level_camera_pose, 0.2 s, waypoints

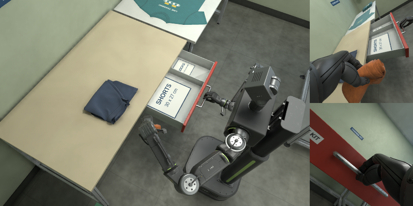R 429 1425 912, -73 57 38, -51 -82 27, 0, tips 13 33 104, 18 43 105, 3 42 104, -10 47 101, -23 48 92. L 29 1157 549, 7 100 3, 11 2 -99, 13, tips 12 -17 105, 17 -42 105, 4 -41 107, -11 -41 103, -23 -59 91. Base. Camera 2158, 4 86 52, 100 -5 0
R607856478427557538449418527000t500500500i500500500m500500500r500500500l500500500 L507789387507600503511502401013t500500500i500500500m500500500r500500500l500500500 B500500500

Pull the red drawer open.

R608856477427557537450418527000t504530483i498483491m501494496r500498499l500497499 L508789387507600503511502401000t501480496i499510496m500507496r501502499
